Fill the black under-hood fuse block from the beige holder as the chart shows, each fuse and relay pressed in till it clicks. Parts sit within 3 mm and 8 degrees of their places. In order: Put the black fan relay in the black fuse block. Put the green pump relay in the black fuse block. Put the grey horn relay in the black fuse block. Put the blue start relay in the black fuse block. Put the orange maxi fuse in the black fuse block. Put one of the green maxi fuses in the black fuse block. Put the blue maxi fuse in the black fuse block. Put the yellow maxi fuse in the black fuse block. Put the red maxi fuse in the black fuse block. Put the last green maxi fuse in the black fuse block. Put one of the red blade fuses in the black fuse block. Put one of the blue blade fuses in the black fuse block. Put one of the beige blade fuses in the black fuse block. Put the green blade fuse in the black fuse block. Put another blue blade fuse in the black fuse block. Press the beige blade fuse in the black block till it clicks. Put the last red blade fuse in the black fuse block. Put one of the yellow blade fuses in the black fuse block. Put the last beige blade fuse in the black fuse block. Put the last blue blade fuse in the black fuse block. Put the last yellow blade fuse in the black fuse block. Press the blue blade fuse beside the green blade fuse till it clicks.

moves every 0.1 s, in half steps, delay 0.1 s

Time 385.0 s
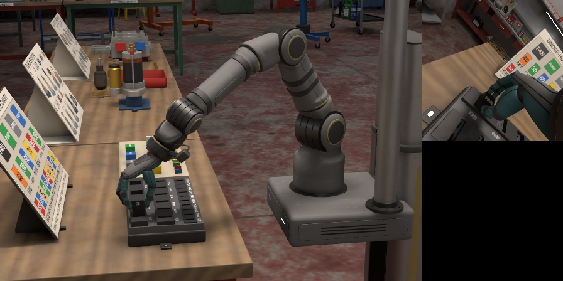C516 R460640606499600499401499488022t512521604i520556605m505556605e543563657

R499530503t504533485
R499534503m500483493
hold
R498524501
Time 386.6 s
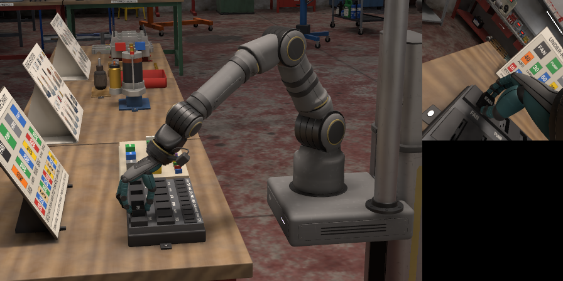C516 R460642606499600499401499488025t512519604i521557605m506557605e542563656

R499486503t500498500i500502500m500502500
R497476515t500494500i500507500m500507500
R494472532i500506500m499506500
R491472564t500496500m499504500
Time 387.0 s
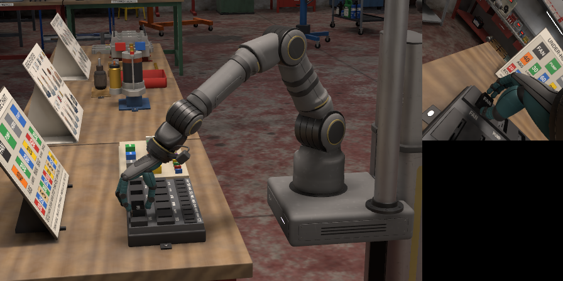C516 R460641606499600499401499488031t512517604i521561605m506561606e543563657

R487480591i499501500
R481486618t501500500
R480492633
R478496643
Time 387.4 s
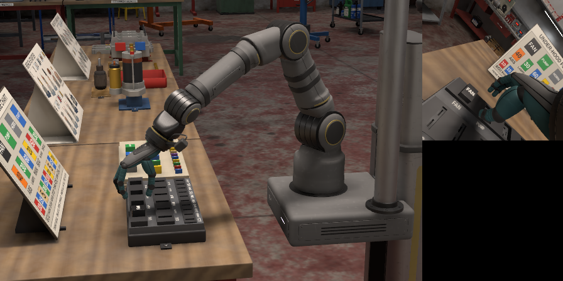C516 R458637617499600499401499488039t512513604i520565605m505565606e545560663

R478500647502500499500
R479500649
R479500649
R478498647
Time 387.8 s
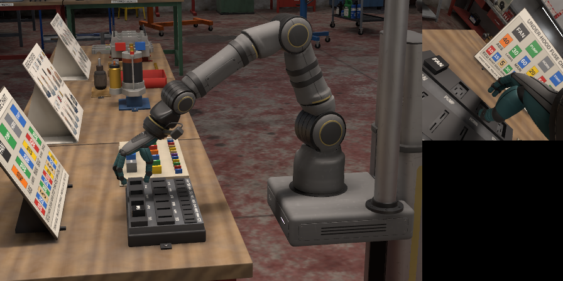C516 R455637639500600500401499488038t513514604i520565605m505565606e548558670

R476500648
R476500648
R476500648
R478498647
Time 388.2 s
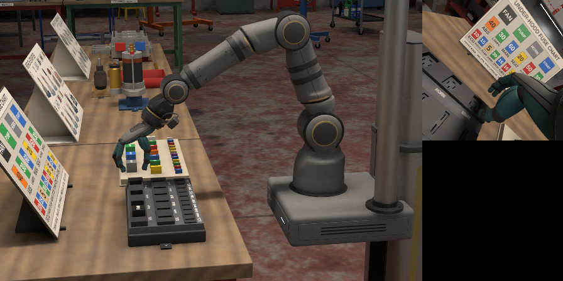C516 R452637661500600500401500488038t513514604i520565605m505565606e548557677

R478500647
R478500647500498500500
R478500647
R479500649
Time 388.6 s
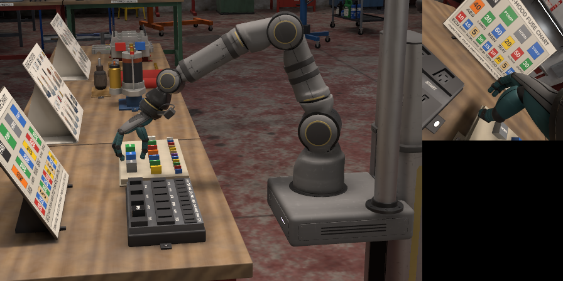C516 R449637683500600500401500488038t513514604i520565605m505565606e546558683

R478498647
R479500649
R478500647
R478500647
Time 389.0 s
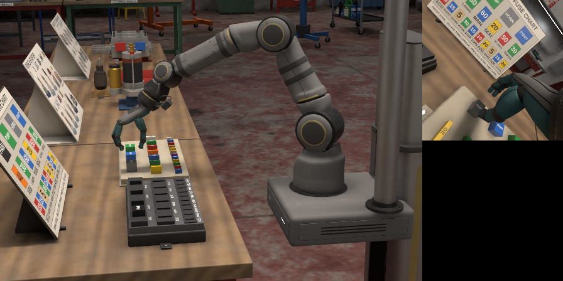C516 R446637705500600499401500487038t513514604i520565605m505565606e541561691

R478502647
R478510643
R482524634
R486540602
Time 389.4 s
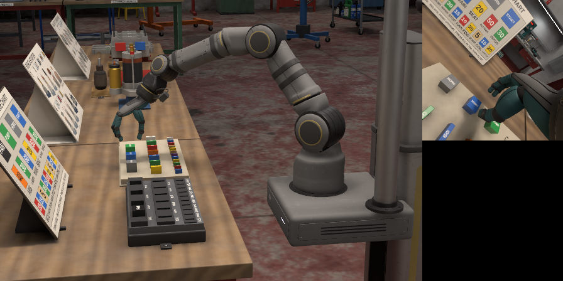C516 R442637727500600499401500487038t513514604i520565605m505565606e535568701

R490554571
R495552537
R498546517
R498530505
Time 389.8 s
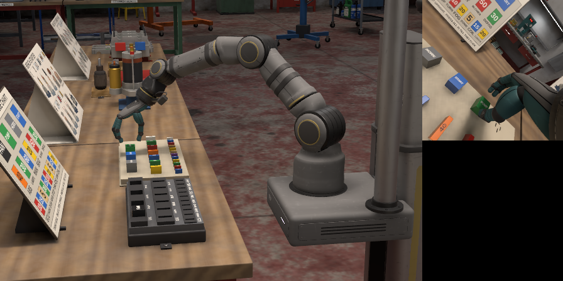C516 R441644741500600499401500487038t513514604i520565605m505565606e531576709

R499518503
hold
R500504500
hold
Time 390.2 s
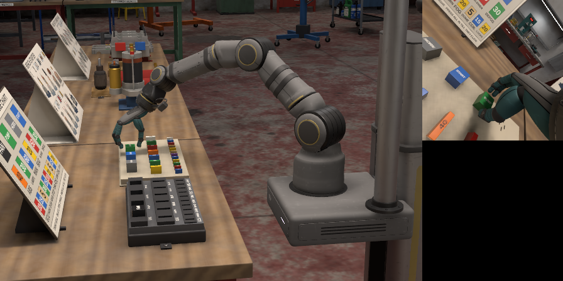C516 R440648742500600500401500487038t513514604i520565605m505565606e530577710

hold
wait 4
R501500497
hold
hold
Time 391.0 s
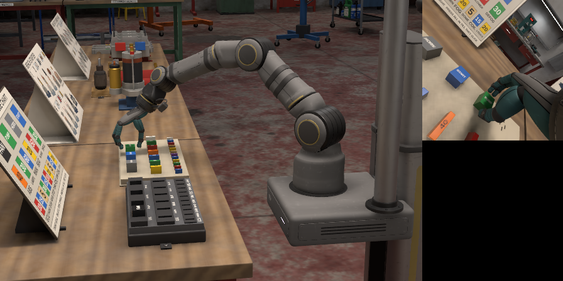C516 R440648742500600500401500487038t513514604i520565605m505565606e530577710

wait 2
Rt500505500i500495500m500494500
hold
Rt500505500i500494500m500494500
Rt500504500i500494500m500494500
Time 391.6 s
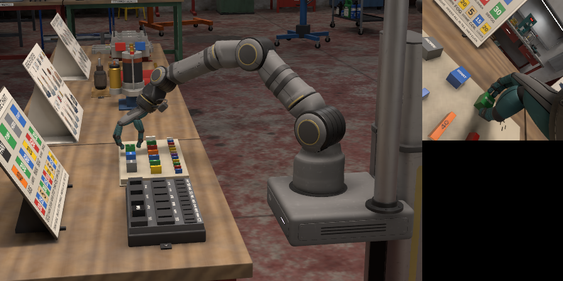C516 R441648741500600500401500487032t513517604i520561606m505561606e530577710

Rt500504500i500494500m500494500
Rt500499500i500494500m500497500
Rt500505499i500497499m500497498
Rt501512497i499496498m500495497
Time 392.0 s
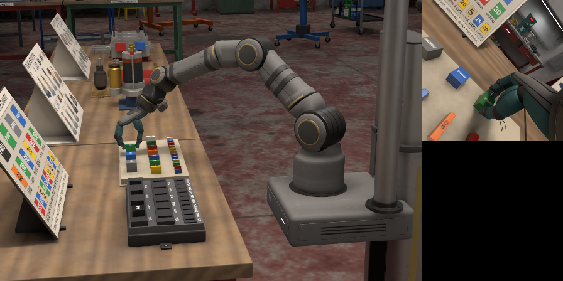C516 R440648741500600500401500487025t513518605i520556606m506556606e530577710

Rt501518495i499494497m500493497
hold
Ri499492498m499492498
Rm499492497
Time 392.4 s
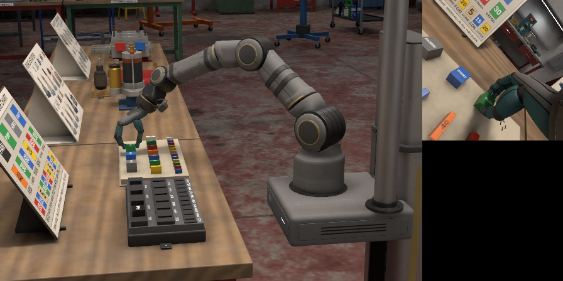C516 R441648741500600500401500487023t513520604i520556605m506556605e530577710

hold
hold
R500490500
R500478500
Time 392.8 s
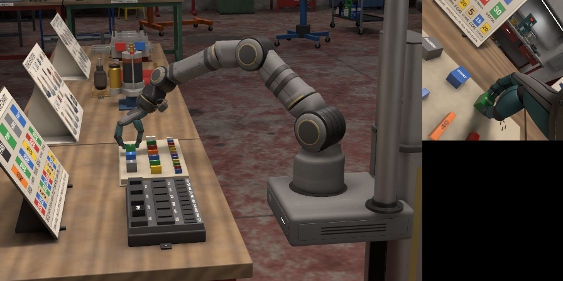C516 R441648741500600500401500487023t513520604i520556605m505556605e530577710

R501456497
R502440487
R505426459
R509426427
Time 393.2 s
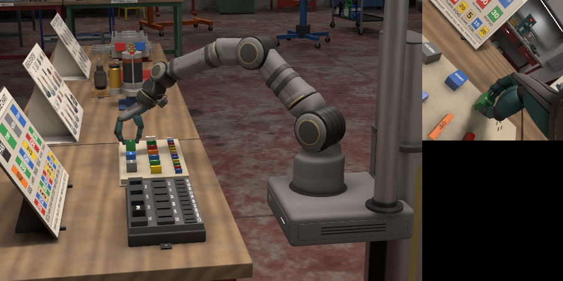C516 R441643741500600500401500487023t513520604i520556605m505556605e531575709

R515442391
R519464368
R522482353
R524492347
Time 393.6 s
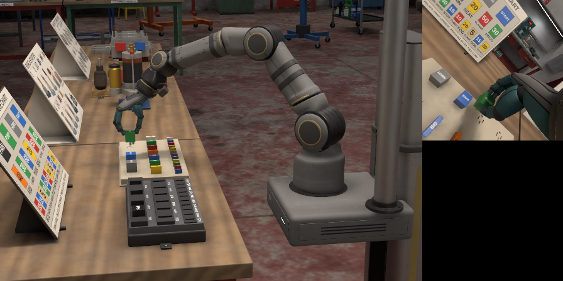C516 R442634728500600500401499487023t513520604i520556605m505556605e536567701

R524498345
R524500345
R523500346
R523500346
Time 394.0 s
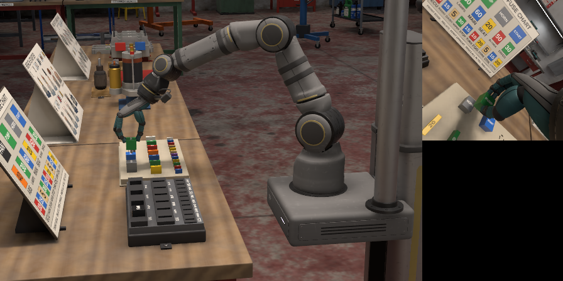C516 R446633705500600500401500487023t513520604i520556605m505556605e542560690

R523498346
R523498346
R523498346500498500500
R523498346
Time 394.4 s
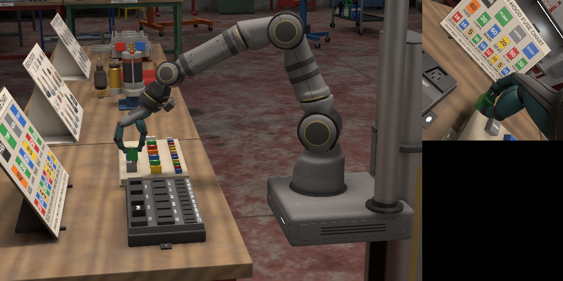C516 R449633681500600500401500487023t513520604i520556605m505556605e547557682

R524500347
R523500346
R523500346
R523500346
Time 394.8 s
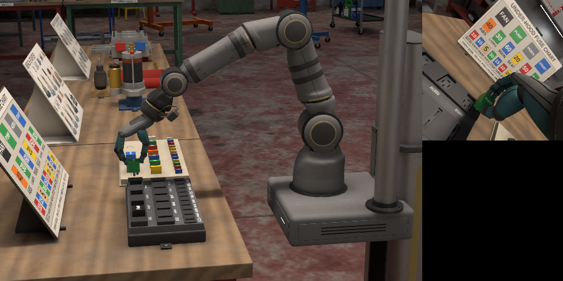C516 R452633658500600500401500486023t513520604i520556605m505556605e550557676

R523500350
R521502360
R518508380
R513516405
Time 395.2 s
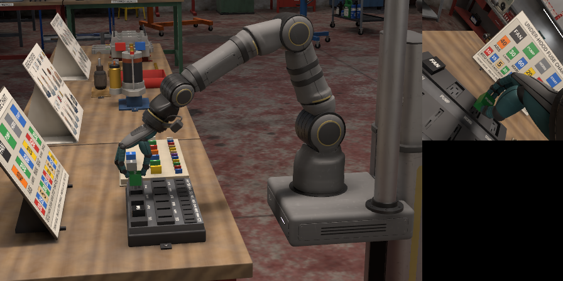C516 R456633635500600500401500486023t513520604i520556605m505556605e548558670

R509524439
R506526468
R502522487
R501516497
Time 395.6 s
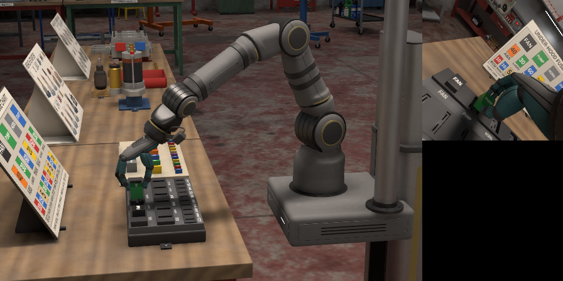C516 R457636623500600500401500487023t513520604i520556605m505556605e545559666

hold
hold
hold
hold
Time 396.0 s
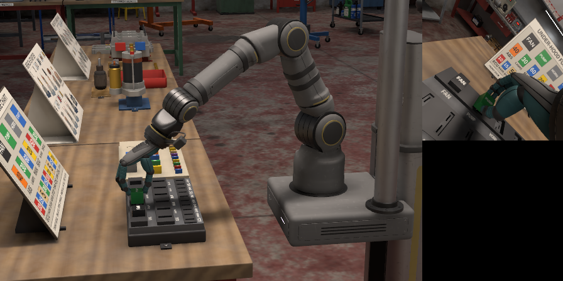C516 R458638622500600500401500486023t513520604i520556605m505556605e545560665

hold
hold
R499498503
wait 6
R498502501503500496500
R498504501503500494500
R498508501
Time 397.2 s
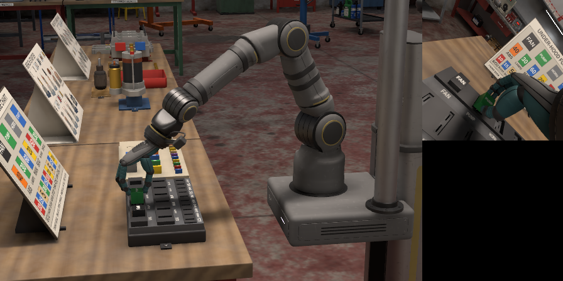C516 R458638622500600500401500486023t513520604i520556605m505556605e545560665

R499510503
R499508503
hold
hold
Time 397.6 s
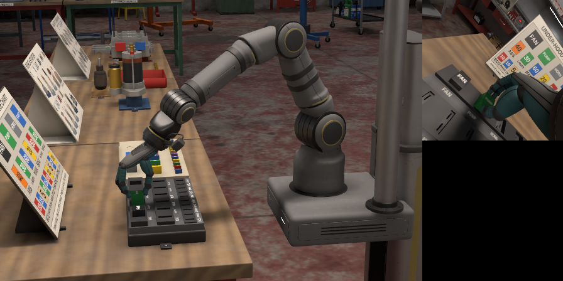C516 R457640622502600501401503487023t513520604i520556605m505556605e544560665

hold
R498504501t502519494i499490497m500491496
R498508501t503530489i498484495m499485494
R498516501t504533486i498482494m499483493
R501524502t504534486
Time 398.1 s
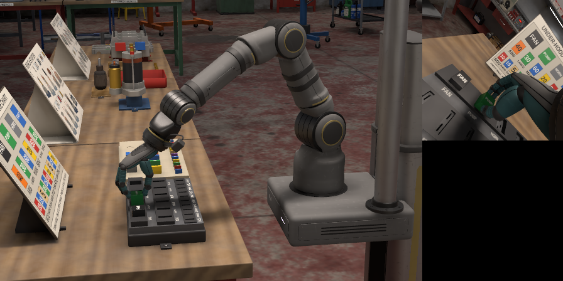C516 R457640622502600501401502486022t513521604i519555605m505555605e543560665

R501530502t504535485
R501534502
R499532503
R499524503
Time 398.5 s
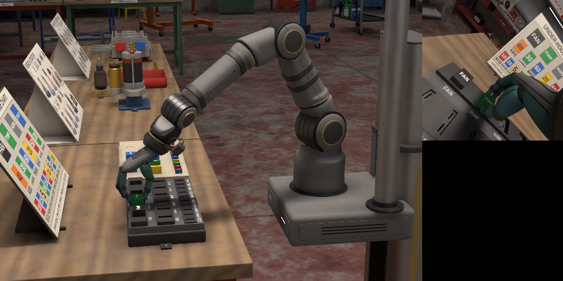C516 R457643622502600501401502486022t513521604i520555605m505555605e543561664

R499510503
R499498503
R499496503
R499496503
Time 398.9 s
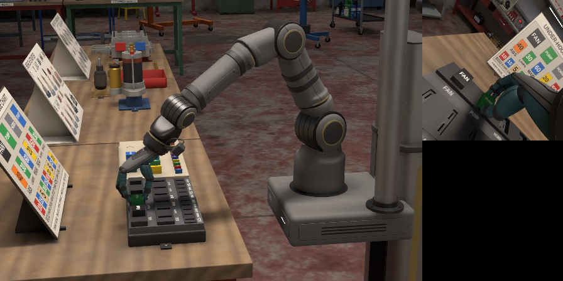C516 R457642622502600501401502486022t513521604i520555605m505555605e543561664

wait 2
Rm499483492
hold
Rt502527490i498486495m500487494
R499500503t501510498i499495499m500495499
Rt500499500i500501500m500501500
Rt500499500i500501500
R498498501t500499500i500502500m500502500
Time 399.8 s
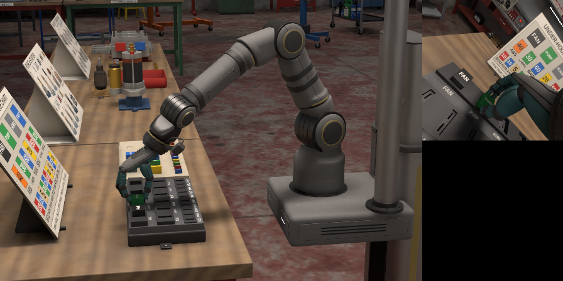C516 R457642622502600501401502486024t513519605i520556605m505556606e543561664

R498494501t500499500i500502500m500502500
R499486503t500495500i500506500m500506500
R499476514t499494500i500507500m500507500
R494470532
